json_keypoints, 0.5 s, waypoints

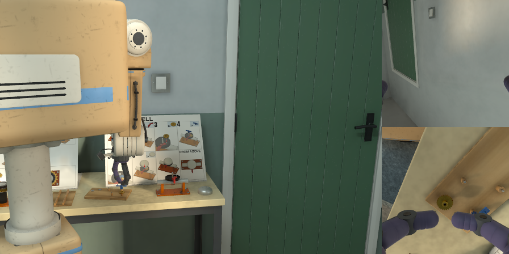R 319 -367 56, 0 0 -100, 100 2 0, 12, tips 0 -15 130, 0 14 130. L 347 256 617, 32 -94 -7, 94 32 -4, 126, tips 0 75 146, 0 -74 147. Base. Camera -893 153 553, 81 -55 -21, -57 -82 1
{"right": {"points": [318.7, -366.3, 176.1, 302.8, -367.0, 56.0, 334.9, -366.3, 56.1], "thumb": [0.0, -14.9, 130.0], "index": [0.0, 13.9, 130.4]}, "left": {"points": [308.9, 369.0, 625.4, 416.5, 279.4, 614.3, 278.5, 232.0, 620.0], "thumb": [0.0, 74.6, 146.0], "index": [0.0, -74.1, 146.5]}, "base": [0.0, 0.0, 0.000]}

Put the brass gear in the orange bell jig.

{"right": {"points": [319.2, -367.1, 147.1, 303.2, -367.9, 27.1, 335.6, -367.1, 27.1], "thumb": [0.0, -14.9, 130.1], "index": [0.0, 14.1, 130.5]}, "left": {"points": [309.1, 368.7, 625.4, 416.8, 279.2, 614.3, 278.7, 231.6, 619.9]}}
